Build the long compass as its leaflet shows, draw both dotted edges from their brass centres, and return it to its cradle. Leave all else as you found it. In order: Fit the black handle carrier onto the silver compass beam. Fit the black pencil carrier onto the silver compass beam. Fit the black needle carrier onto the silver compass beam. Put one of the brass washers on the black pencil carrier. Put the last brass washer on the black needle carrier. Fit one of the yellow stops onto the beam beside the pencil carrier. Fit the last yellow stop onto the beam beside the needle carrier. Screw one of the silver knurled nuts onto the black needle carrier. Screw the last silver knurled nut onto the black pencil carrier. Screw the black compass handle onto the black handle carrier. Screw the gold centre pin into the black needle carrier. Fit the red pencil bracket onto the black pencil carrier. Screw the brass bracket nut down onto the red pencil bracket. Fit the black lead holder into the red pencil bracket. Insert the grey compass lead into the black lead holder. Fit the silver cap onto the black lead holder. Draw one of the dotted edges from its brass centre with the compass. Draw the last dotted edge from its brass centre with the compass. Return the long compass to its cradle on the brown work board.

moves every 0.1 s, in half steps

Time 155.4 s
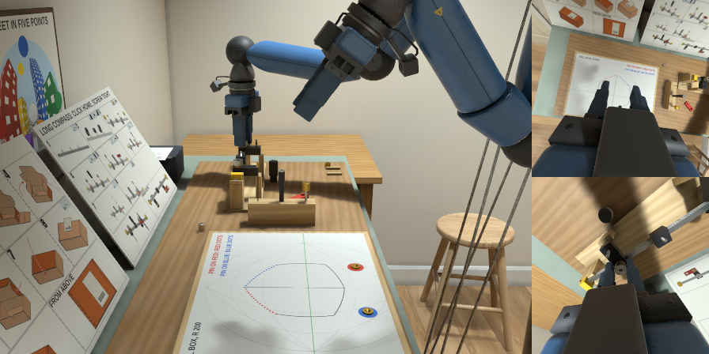C518 R484588588500600500454500411021e562532570 L511536443441581502503500600040e600547450

hold
hold
R500498500500528502500
R500498500500574502500
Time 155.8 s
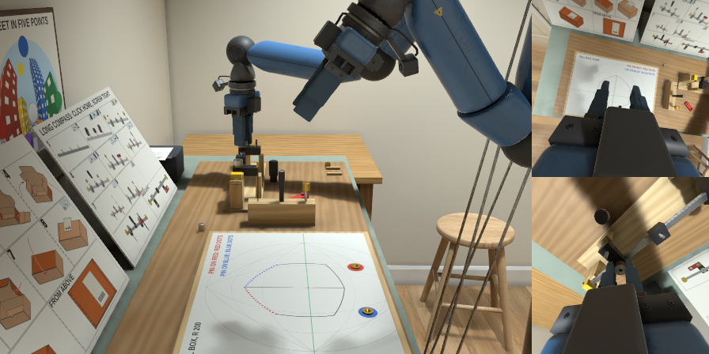C518 R484588588500600500440500420021e562532570 L511536443441581502503500600040e600547450

R500498500500606500500
R500500500500614500500
R500500500500616500500
R500498500500618500500
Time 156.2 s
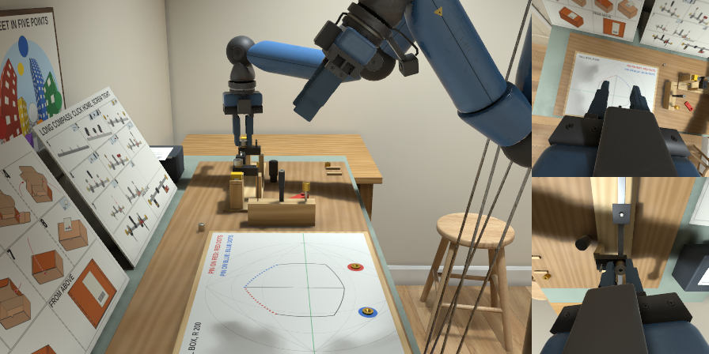C518 R484588588500600500400500495021e562532570 L511536443441581502503500600040e600547450

R500498500500616500500
R500498500500616500500
R500500500500616500500
R500500500500616500500
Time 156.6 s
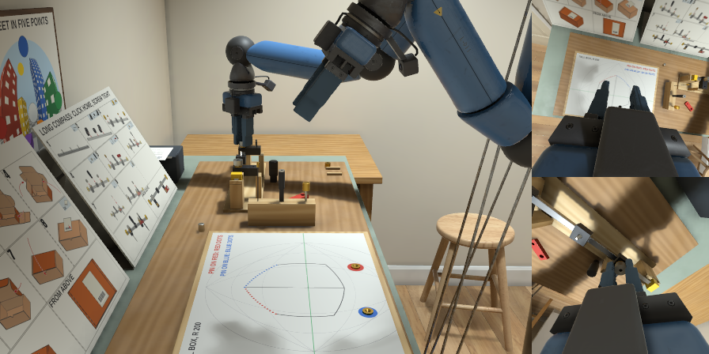C518 R484588588500600500432500574021e562532570 L511536443441581502503500600040e600547450

R502498500500616500500
R502498500500618500500
R500500500500618500500
R500500500500616500500
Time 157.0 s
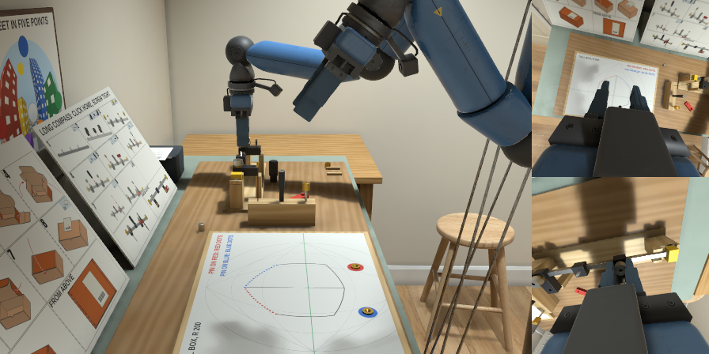C518 R484588588501600500515500599021e562532570 L511536443441581502503500600040e600547450

R500500500502616500500
R500498500500616500500
R500498498500616500500
R500500498500616500500
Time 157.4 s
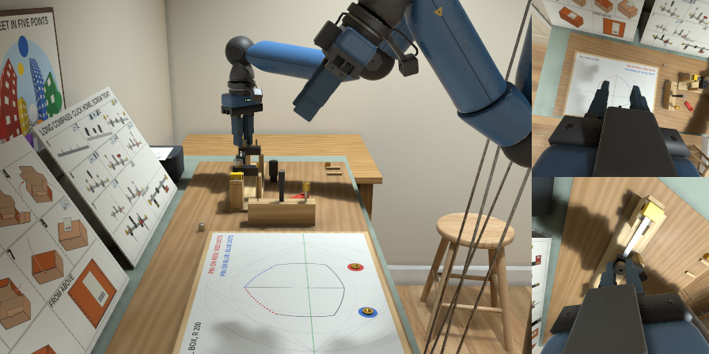C518 R484588588501600500586499551021e561532570 L511536443441581502503500600040e600547450

R502500500500616500500
R502500500500618500500
R500500500500618500500
R500500500500616500500
